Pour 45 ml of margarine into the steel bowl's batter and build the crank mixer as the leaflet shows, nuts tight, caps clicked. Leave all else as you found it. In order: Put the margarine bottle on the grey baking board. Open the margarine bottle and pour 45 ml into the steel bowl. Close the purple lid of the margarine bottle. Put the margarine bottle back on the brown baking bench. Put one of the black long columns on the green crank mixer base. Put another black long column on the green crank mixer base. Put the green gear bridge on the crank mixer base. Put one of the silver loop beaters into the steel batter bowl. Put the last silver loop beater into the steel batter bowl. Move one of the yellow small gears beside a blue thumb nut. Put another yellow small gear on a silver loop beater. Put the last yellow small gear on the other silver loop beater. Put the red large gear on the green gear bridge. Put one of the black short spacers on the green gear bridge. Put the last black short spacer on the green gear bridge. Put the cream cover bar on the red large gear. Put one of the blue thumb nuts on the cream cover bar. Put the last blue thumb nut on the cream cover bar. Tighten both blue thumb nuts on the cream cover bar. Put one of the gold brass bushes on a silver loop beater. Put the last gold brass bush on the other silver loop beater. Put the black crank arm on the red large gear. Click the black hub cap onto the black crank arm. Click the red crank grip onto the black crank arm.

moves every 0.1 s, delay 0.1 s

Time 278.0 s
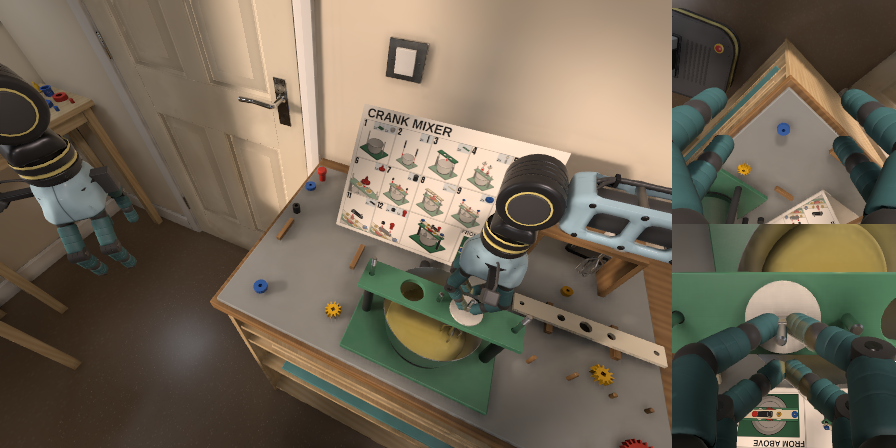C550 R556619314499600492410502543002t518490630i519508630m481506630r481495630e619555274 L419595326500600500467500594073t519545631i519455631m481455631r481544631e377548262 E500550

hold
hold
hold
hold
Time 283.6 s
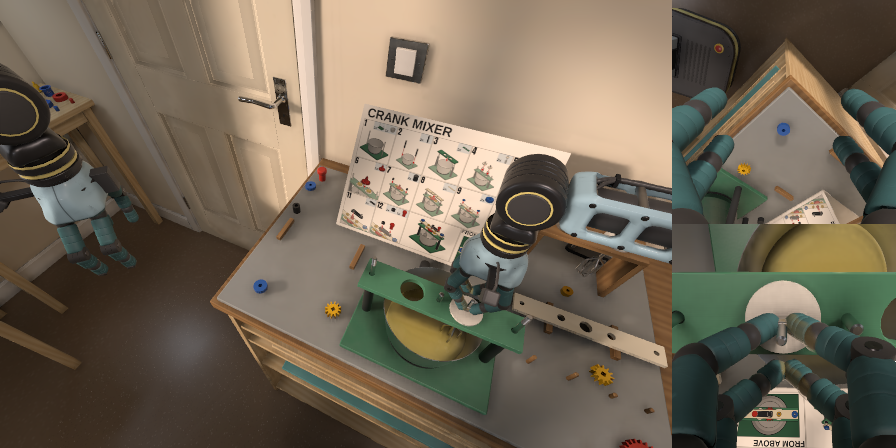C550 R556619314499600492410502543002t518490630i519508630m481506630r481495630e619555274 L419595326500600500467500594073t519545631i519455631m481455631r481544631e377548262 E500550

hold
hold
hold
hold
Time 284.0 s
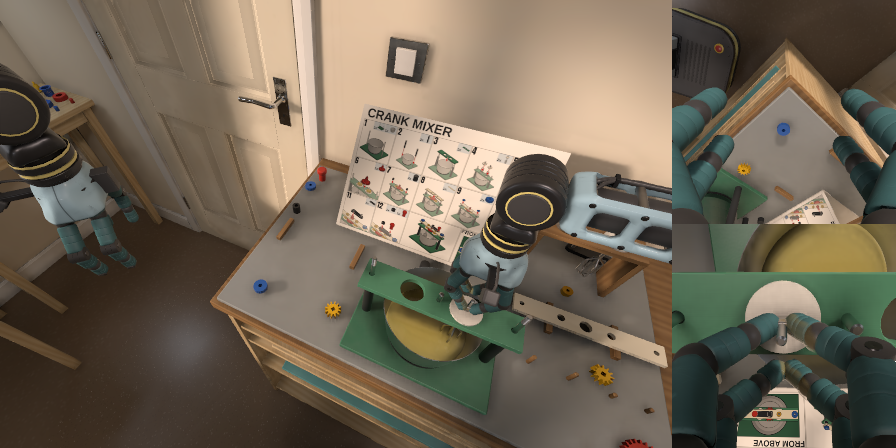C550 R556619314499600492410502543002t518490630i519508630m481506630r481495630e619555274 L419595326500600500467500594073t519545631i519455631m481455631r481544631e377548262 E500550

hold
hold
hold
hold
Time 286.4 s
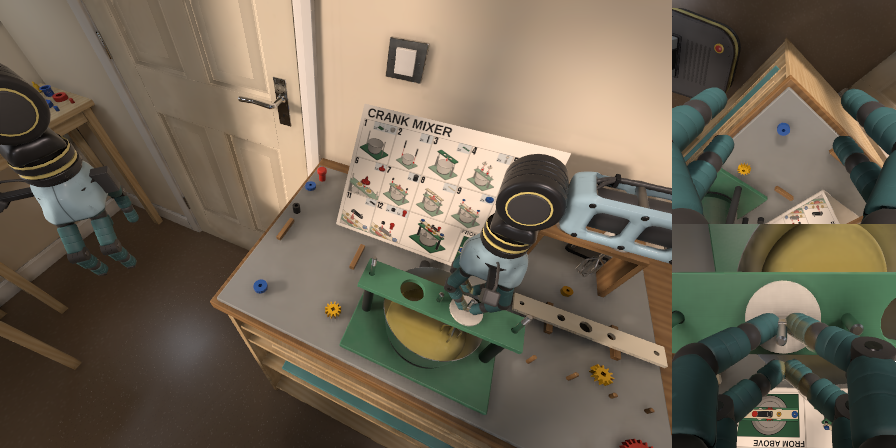C550 R556619314499600492410502543002t518490630i519508630m481506630r481495630e619555274 L419595326500600500467500594073t519545631i519455631m481455631r481544631e377548262 E500550

hold
hold
hold
hold
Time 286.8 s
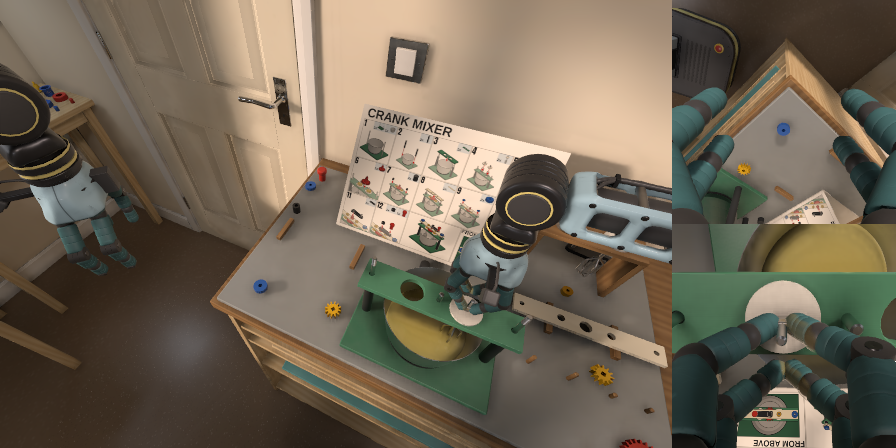C550 R556619314499600492410502543002t518490630i519508630m481506630r481495630e619555274 L419595326500600500467500594073t519545631i519455631m481455631r481544631e377548262 E500550

hold
hold
Rt500511495i499488495
hold
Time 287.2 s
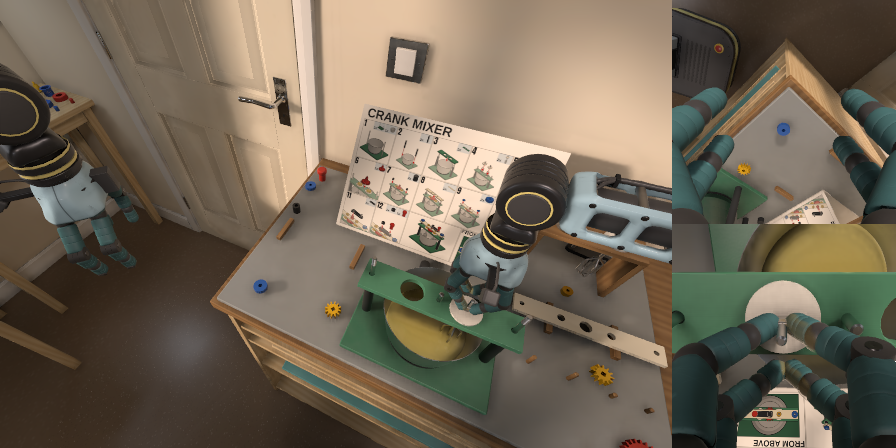C550 R556619314499600492410502543002t518490630i519508630m481506630r481495630e619555274 L419595326500600500467500594073t519545631i519455631m481455631r481544631e377548262 E500550

hold
hold
hold
hold
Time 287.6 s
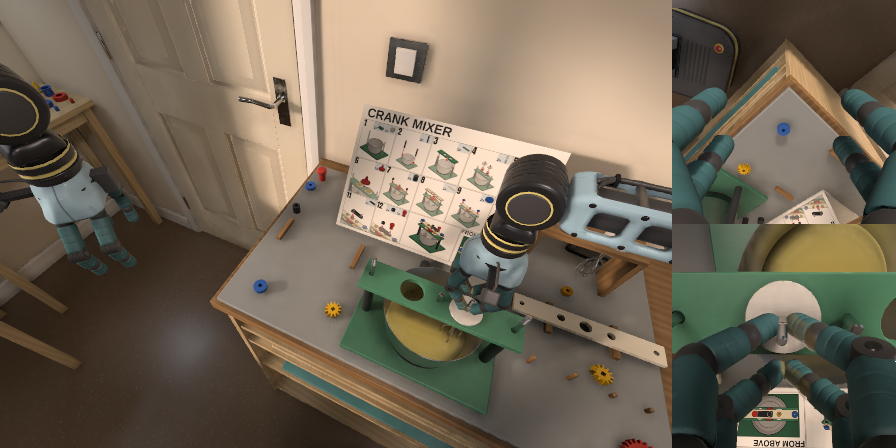C550 R556619314499600492410502543002t518491630i519508630m481506630r481495630e619555274 L419595326500600500467500594073t519545631i519455631m481455631r481544631e377548262 E500550

hold
Rt500506497i499493497m500492496r500508496
Rt500501500i500499500m500499500r500501500
Rt500498500i500502500m500502500r500498500
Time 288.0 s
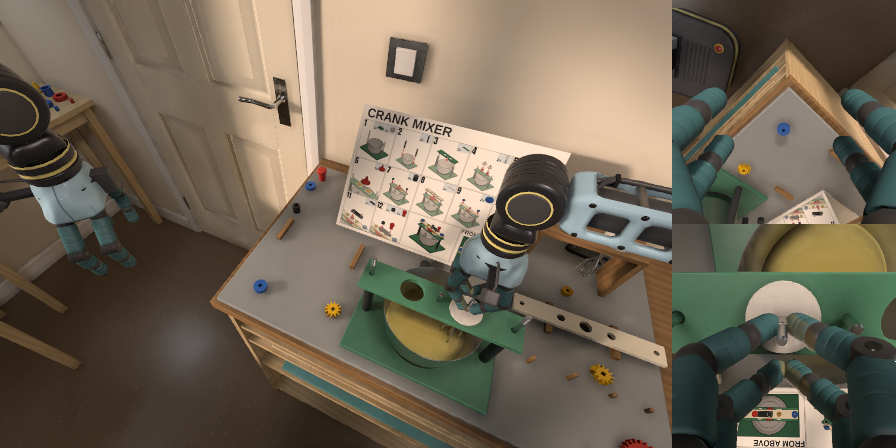C550 R556619314499600492410502543003t518490630i519509630m481506631r481494630e619555274 L419595326500600500467500594073t519545631i519455631m481455631r481544631e377548262 E500550

Rt500496500i500504500m500504500r500496500
Rt500491500i500510500m500511500r500489500
Rt500487500i500514500m500513500r500487500
Ri500515500
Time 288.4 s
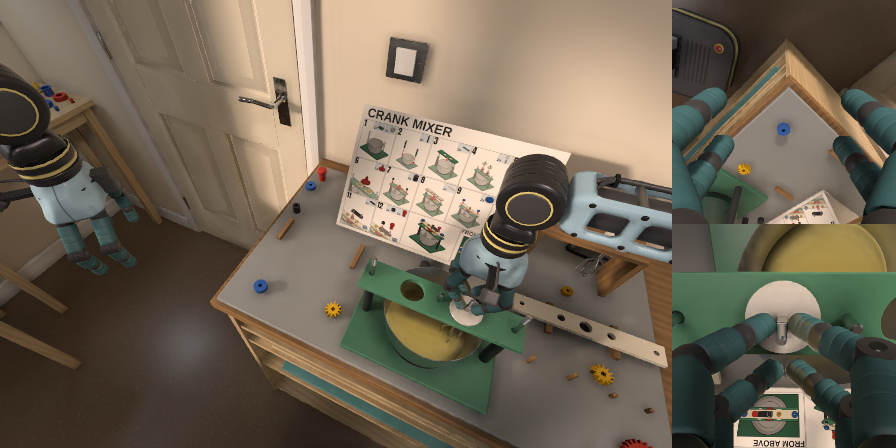C550 R556619314499600492410502543014t518484631i519514630m481513631r481487631e619555274 L419595326500600500467500594073t519545631i519455631m481455631r481544631e377548262 E500550

Rt500493500i500513501
Rt500501500i500509501m500503500r500497500
hold
Ri500497500
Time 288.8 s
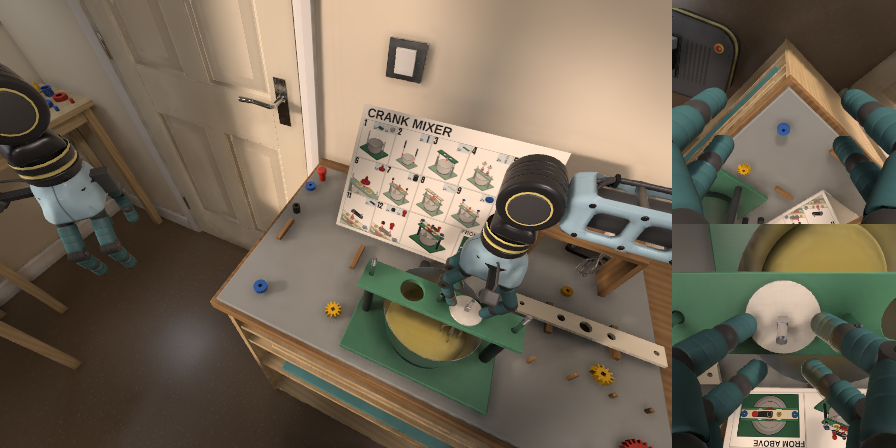C550 R556619314499600492410502543035t518476631i519527631m481521631r481479631e619555274 L419595326500600500467500594073t519545631i519455631m481455631r481544631e377548262 E500550

Rt500503500i500496500
Ri500495500
hold
Ri500500501m500499500
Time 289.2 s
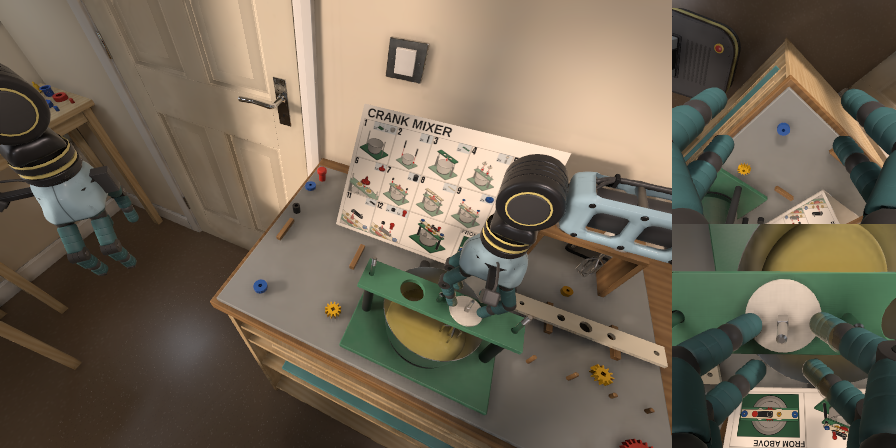C550 R556619314499600492410502543028t518479631i519523631m481521631r481479631e619555274 L419595326500600500467500594073t519545631i519455631m481455631r481544631e377548262 E500550

Rt500504499i500494498m500492498r500507498
R501493499t500508498i500488496m500486496r500513496
R501479499t500499500i500499500m500502500r500498500
R506469501500503500500r500494502
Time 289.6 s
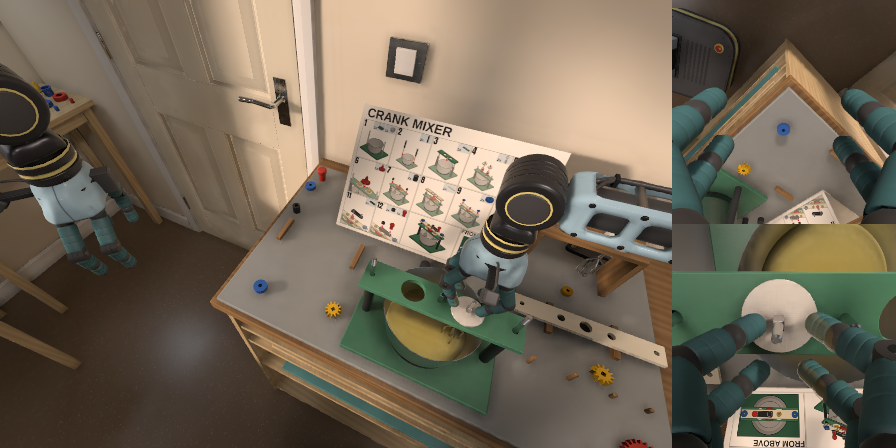C550 R556616314499600492410502543016t518484630i519516629m481513629r481486629e619554274 L419595326500600500467500594073t519545631i519455631m481455631r481544631e377548262 E500550

R518470505500509500500
R530479509501515500500m500504501
R539489512501520500500t500499501
R543496514501522499500
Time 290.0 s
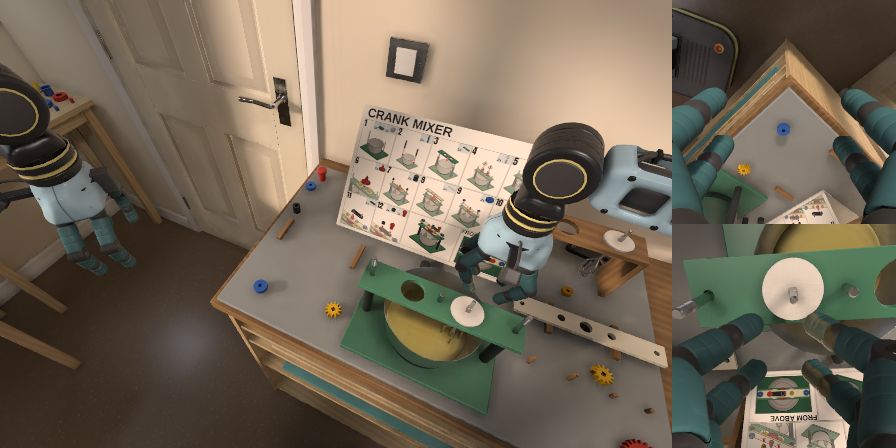C550 R565608317497600493417502556026t518479631i519521631m481521631r481479631e622552268 L419595326500600500467500594073t519545631i519455631m481455631r481544631e377548262 E500550

R544500515501522499500
R544501514501522499500
R544501514501522499500
R543501514501522499500
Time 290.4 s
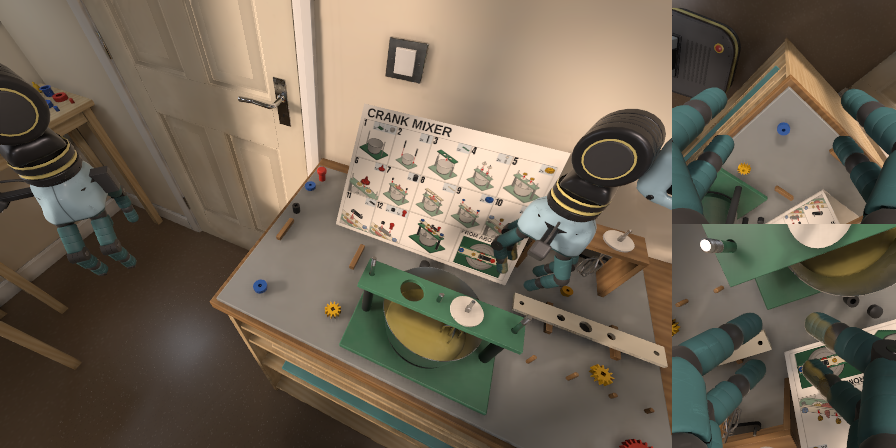C550 R579608322496600494433502575027t518478631i519521631m481521631r481479631e625552261 L419595326500600500467500594073t519545631i519455631m481455631r481544631e377548262 E500550

R543501514501522498500
R543500514501522498500
R544500514501522498500
R544501514502522498500
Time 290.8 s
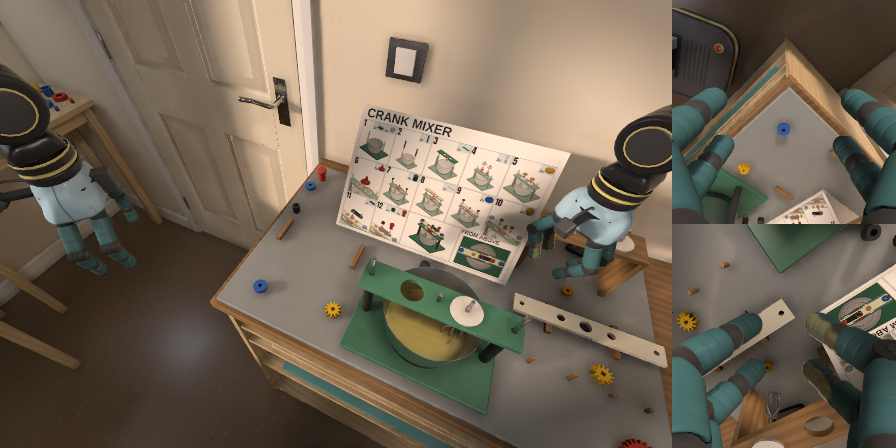C550 R596608328496600496460502591027t518478631i519521631m481521631r481479631e626553259 L419595326500600500467500594073t519545631i519455631m481455631r481544631e377548262 E500550

R543501514502522498500
R543501514501522498500
R542500515501522499500e498497506 Le501500501
R542500515501522499500
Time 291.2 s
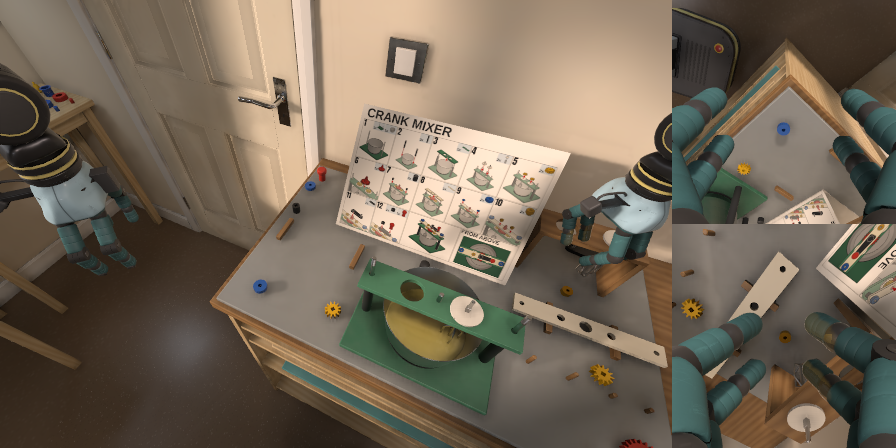C550 R610609333497600498483502598027t518478631i519521631m481521631r481479631e626553259 L419595326500600500467500594073t519545631i519455631m481455631r481544631e377548262 E500550

R542500515501522498500
R543501514501522498500
R542501514501522498500
R542501514501522498500
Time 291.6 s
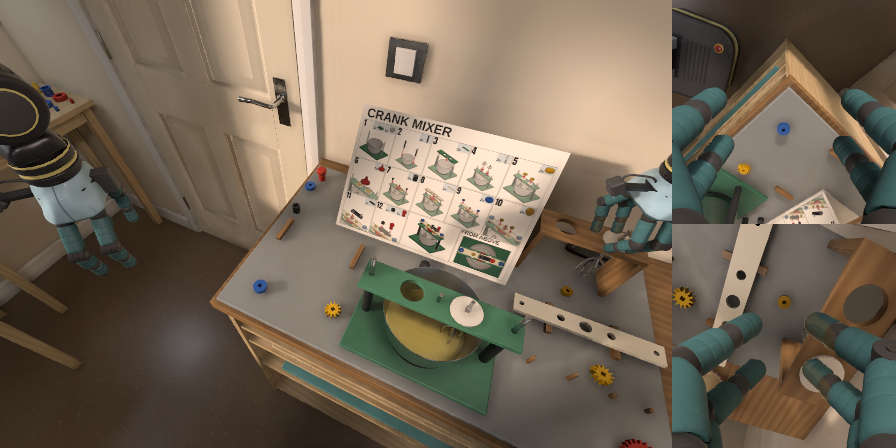C550 R628609339497600499514501599027t518478631i519521631m481521631r481479631e624552263 L419595326500600500467500594073t519545631i519455631m481455631r481544631e377548262 E500550

R541500514500522498500
R538500513500520498500
R531500511501516498500
R521500508501511498500
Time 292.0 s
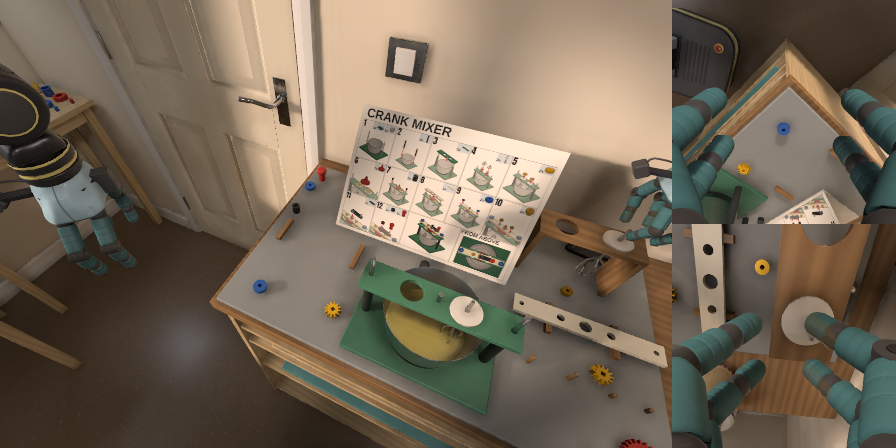C550 R642610344498600500538501592027t518478631i519521631m481521631r481479631e621553270 L419595326500600500467500594073t519545631i519455631m481455631r481544631e377548262 E500550

R511499504501506498500
hold
hold
hold
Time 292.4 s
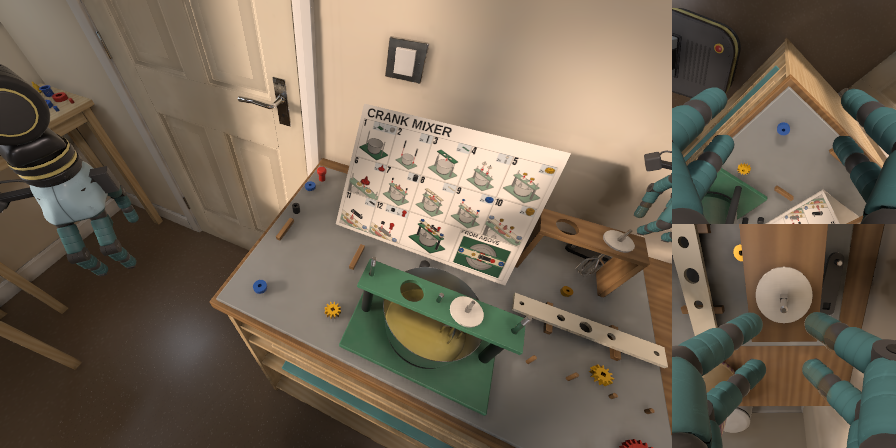C550 R645610345500600500543500590027t518478631i519521631m481521631r481479631e620553272 L419595326500600500467500594073t519545631i519455631m481455631r481544631e377548262 E500550

hold
hold
hold
hold
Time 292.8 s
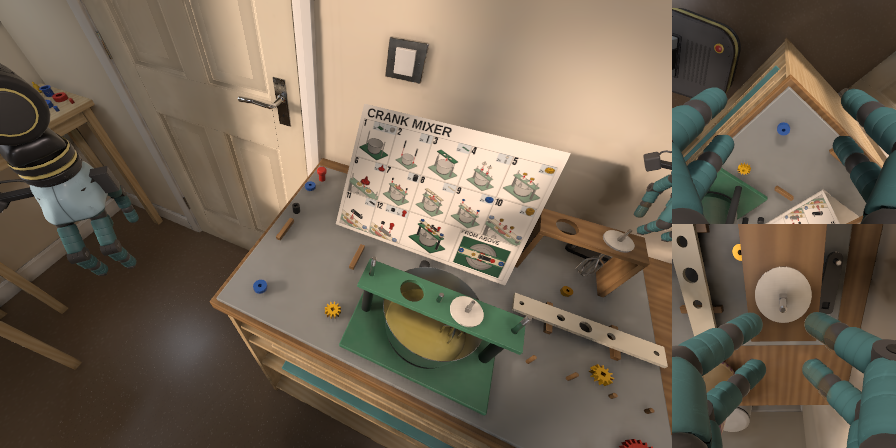C550 R645610345500600500543500590027t518478631i519521631m481521631r481479631e620553272 L419595326500600500467500594073t519545631i519455631m481455631r481544631e377548262 E500550

R498499499
hold
hold
hold
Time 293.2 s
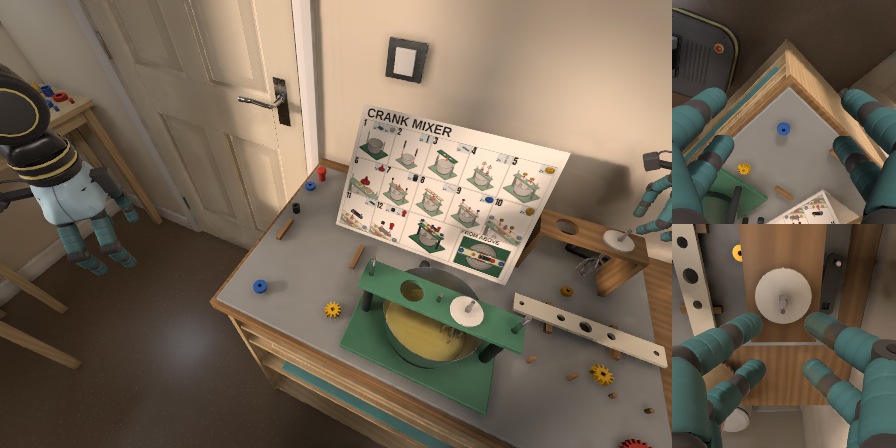C550 R645610345500600500543500590027t518478631i519521631m481521631r481479631e620553272 L419595326500600500467500594073t519545631i519455631m481455631r481544631e377548262 E500550

hold
R500499499
hold
hold
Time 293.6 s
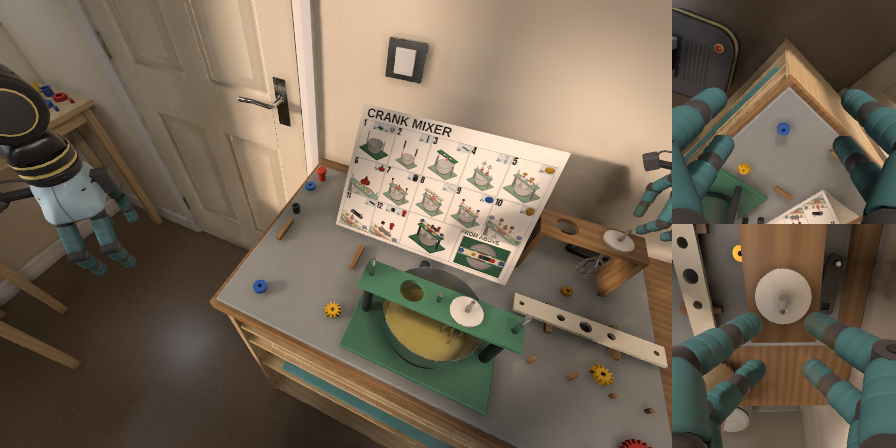C550 R645610345500600500543500590027t518478631i519521631m481521631r481479631e620553272 L419595326500600500467500594073t519545631i519455631m481455631r481544631e377548262 E500550

hold
hold
hold
hold
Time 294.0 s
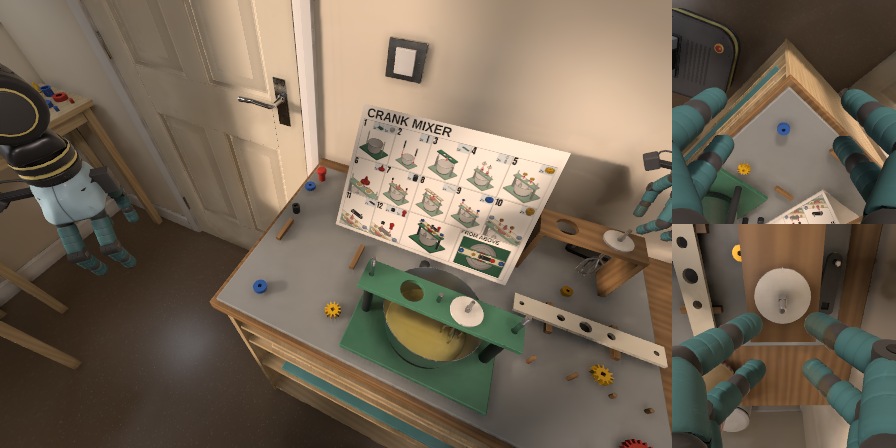C550 R645609345500600500543500590027t518478631i519521631m481521631r481479631e620553272 L419595326500600500467500594073t519545631i519455631m481455631r481544631e377548262 E500550

hold
hold
hold
hold
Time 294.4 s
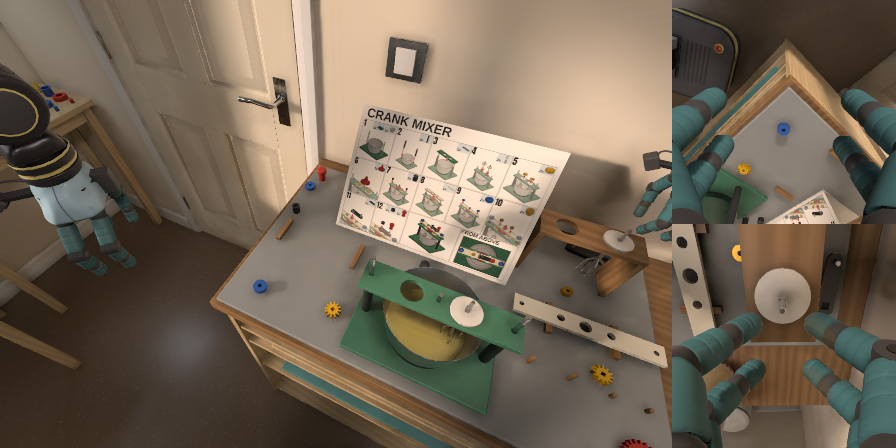C550 R645610345500600500543500590027t518478631i519521631m481521631r481479631e620553272 L419595326500600500467500594073t519545631i519455631m481455631r481544631e377548262 E500550

hold
hold
hold
hold
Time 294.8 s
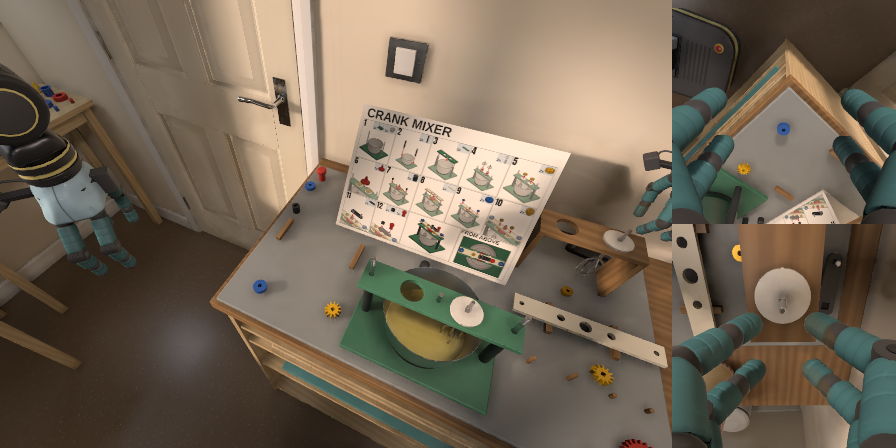C550 R645609345500600500543500590027t518478631i519521631m481521631r481479631e620553272 L419595326500600500467500594073t519545631i519455631m481455631r481544631e377548262 E500550

hold
hold
hold
hold
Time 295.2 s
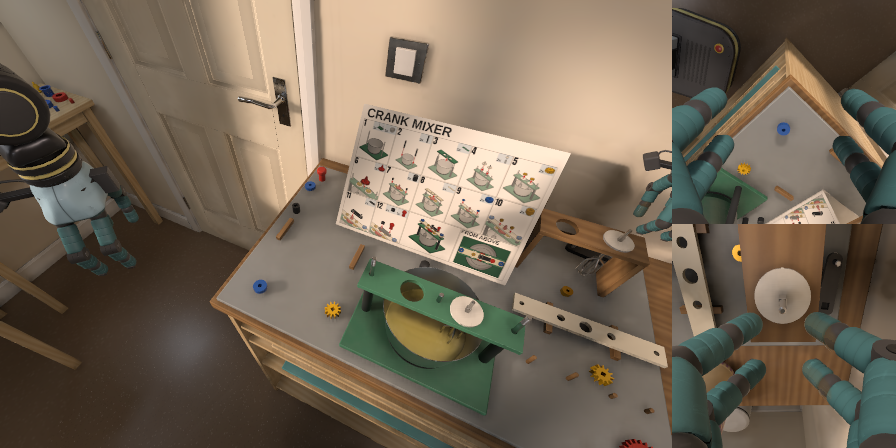C550 R645609345500600500543500590027t518478631i519521631m481521631r481479631e620553272 L419595326500600500467500594073t519545631i519455631m481455631r481544631e377548262 E500550

R499509499
R499518498
R499524498499500500500
R499524498
